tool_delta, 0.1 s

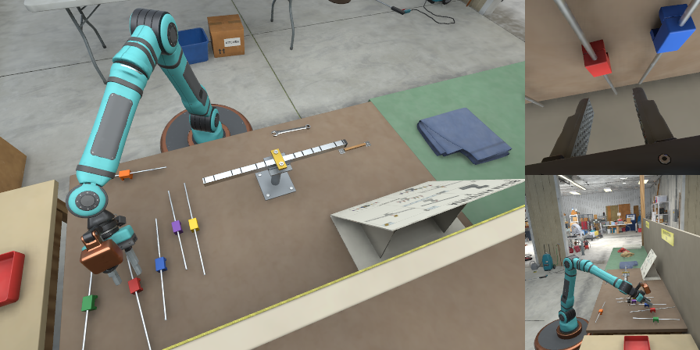R -345 712 114, 37 63 -69, 88 -1 47, 43. Camera 788, 2 85 52, 100 -3 0

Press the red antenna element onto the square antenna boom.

R513491522499498498500
